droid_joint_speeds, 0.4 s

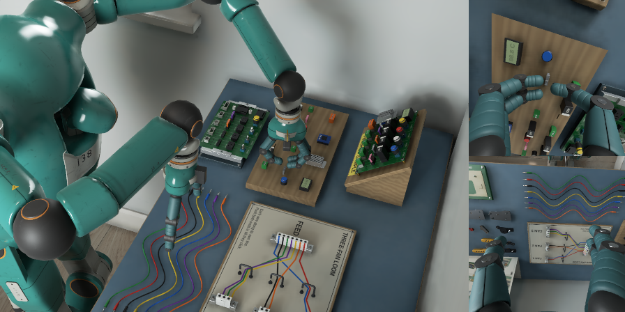R joints 93 66 -65 113 103 -95 -22, 401 -179 261, 0 0 -100, 0 100 0, 126, tips 0 -75 146, 12 74 147, -12 74 147. L joints 93 54 -107 79 104 -56 46, 539 249 43, 5 -4 -100, -99 -13 -5, 10, tips 0 14 130, 12 -13 130, -12 -13 130. Torso joints 486. Base. Camera 691 -1154 1357, -14 72 -68, 97 24 5

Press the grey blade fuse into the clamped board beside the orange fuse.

[0.00, 0.00, 0.00, 0.00, 0.00, 0.00, 0.00, 0.00, 0.000, 0.000, 0.000, 0.000, 0.000, 0.000, 0.000, 0.000, 0.000, -0.05, -0.09, 0.04, -0.12, -0.01, -0.10, -0.51, 0.92, 0.000, 0.000, 0.000, 0.000, 0.000, 0.000, 0.000, 0.000, 0.000, 0.000, 0.000, 0.000, 0.000]
